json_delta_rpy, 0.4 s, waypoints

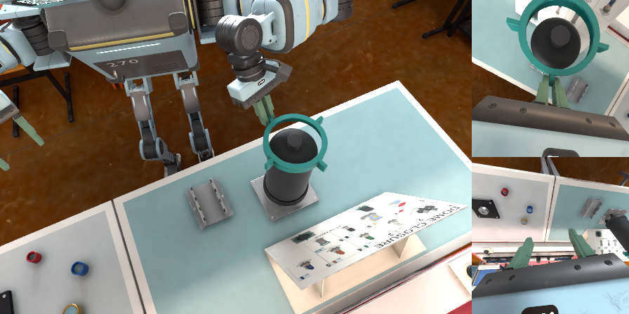R 495 -207 359, 34 25 -91, -58 81 0, 70. L 470 322 299, 35 23 -91, 55 -84 0, 9. Base. Camera 901 208 951, -47 3 -88, 16 99 -5

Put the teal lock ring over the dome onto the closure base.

{"right": {"position": {"x": 0.1, "y": -0.1, "z": -0.1}}, "left": {"position": {"x": -0.8, "y": 0.6, "z": -141.0}, "rotation": {"roll": 1.2, "pitch": -1.3, "yaw": 0.5}, "grip": 0.00}}
